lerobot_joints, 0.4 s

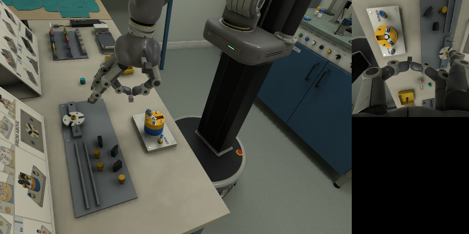R joints -15 29 1 106 -19 47 27, 598 136 959, 10 -3 -99, 94 -32 11, 1, tips 0 -14 158, 30 103 173, 0 10 160, -30 95 176. Torso joints 775. Base. Camera 841 601 1357, -51 -55 -66, -81 56 16
{"j1.pos": -14.7, "j2.pos": 28.7, "j3.pos": 1.4, "j4.pos": 105.6, "j5.pos": -18.6, "j6.pos": 47.3, "j7.pos": 27.2, "grip.pos": 1, "thumb_x.pos": 0.0, "thumb_y.pos": -14.3, "thumb_z.pos": 157.8, "index_x.pos": 30.3, "index_y.pos": 102.5, "index_z.pos": 173.2, "middle_x.pos": 0.0, "middle_y.pos": 9.8, "middle_z.pos": 159.8, "ring_x.pos": -30.3, "ring_y.pos": 94.7, "ring_z.pos": 176.1, "t1.pos": 774.6, "forward.pos": 0.0, "left.pos": 0.0, "turn_left.pos": 0.0}

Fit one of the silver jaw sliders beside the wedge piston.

{"j1.pos": -31.8, "j2.pos": 28.3, "j3.pos": -10.3, "j4.pos": 105.4, "j5.pos": -19.7, "j6.pos": 53.0, "j7.pos": 70.0, "grip.pos": 0, "thumb_x.pos": 0.0, "thumb_y.pos": -10.5, "thumb_z.pos": 155.5, "index_x.pos": 30.3, "index_y.pos": 99.6, "index_z.pos": 174.7, "middle_x.pos": 0.0, "middle_y.pos": 2.8, "middle_z.pos": 155.6, "ring_x.pos": -30.3, "ring_y.pos": 94.0, "ring_z.pos": 176.3, "t1.pos": 774.6, "forward.pos": 0.1, "left.pos": 0.0, "turn_left.pos": 0.0}
